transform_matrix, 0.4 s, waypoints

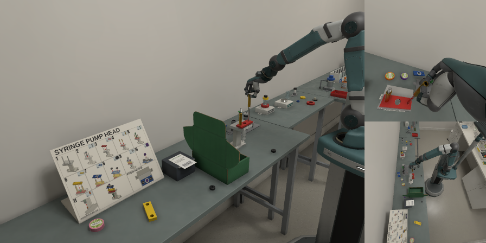R 156 -499 287, 22 -6 -97, -15 -99 2, 2, tips 18 34 106, 18 58 108, 7 44 63. Base. Camera 1136 545 763, -44 -81 -39, -87 50 -4
matrix: 0.964 -0.147 0.223 0.156 -0.137 -0.989 -0.057 -0.499 0.229 0.024 -0.973 0.287; gripper: 0.002; thumb: 0.018 0.034 0.106; index: 0.018 0.058 0.108; middle: 0.007 0.044 0.063
base: 0.000 0.000 0.000

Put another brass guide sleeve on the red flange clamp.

matrix: 0.963 -0.145 0.225 0.155 -0.136 -0.989 -0.056 -0.499 0.231 0.023 -0.973 0.232; gripper: 0.001; thumb: 0.018 0.039 0.104; index: 0.020 0.050 0.104
